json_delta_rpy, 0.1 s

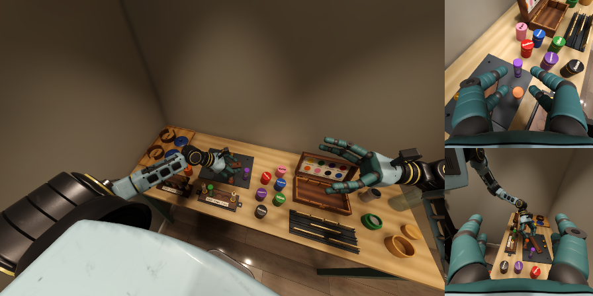R 446 -113 410, -26 96 -12, 95 28 15, 112, tips 19 -66 131, 19 66 131, -19 66 131, -19 -66 131. L 474 164 151, 49 -59 -64, -77 -64 0, 35, tips 19 25 131, 19 -26 131, -19 -25 131, -19 25 131. Base. Camera 121 36 748, 56 30 -78, 47 -88 0

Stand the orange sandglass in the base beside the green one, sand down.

{"left": {"position": {"x": 0.2, "y": 0.9, "z": -7.5}}}
